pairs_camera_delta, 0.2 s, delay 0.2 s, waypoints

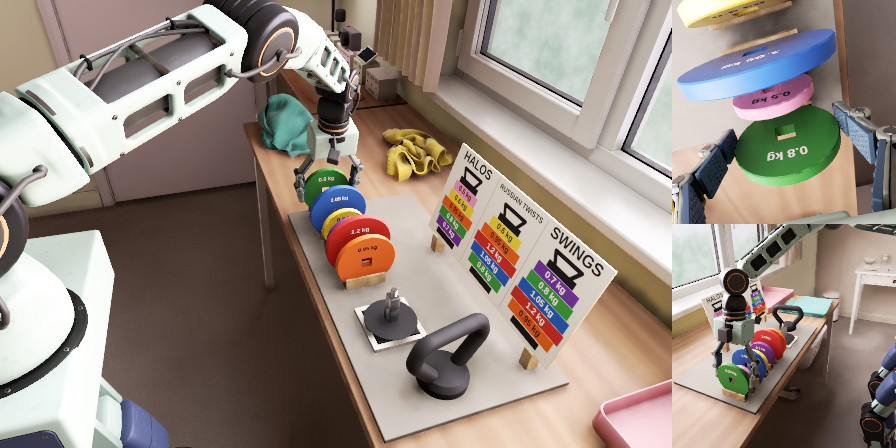R -21 -75 1093, -9 69 72, -95 16 -27, 111. Base. Camera 1421, 2 -80 -59

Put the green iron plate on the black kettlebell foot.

position x=+2 y=-74 z=-67 rotation rx=+0.4 ry=+0.1 rz=+0.0 grip=-14 | base forward=+0 left=+0 turn_left=+0.0
